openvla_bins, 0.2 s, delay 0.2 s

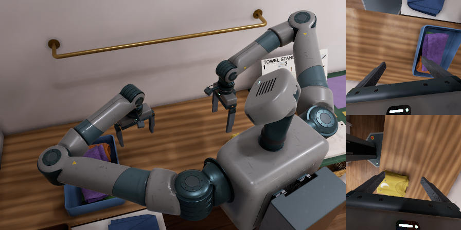R 216 19 1416, 2 73 68, -34 -64 69, 128. L -152 90 1338, -3 61 79, -86 39 -33, 128. Base. Camera 2099, 0 -68 -73

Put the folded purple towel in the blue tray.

128 128 128 128 128 128 255 128 128 128 128 128 128 255 128 128 128
